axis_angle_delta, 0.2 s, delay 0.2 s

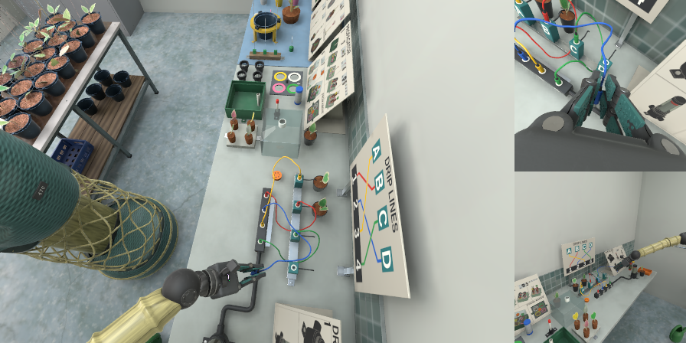R 937 -191 164, 68 22 -70, 31 -95 0, 11. Base. Camera 990 -211 913, -9 43 -90, 99 8 -6

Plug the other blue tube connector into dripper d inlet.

position: 3.6 1.4 1.7; rotation: 0.28 -0.95 -0.13 21.4; gripper: 0.0
base: 0.0 0.0 0.0
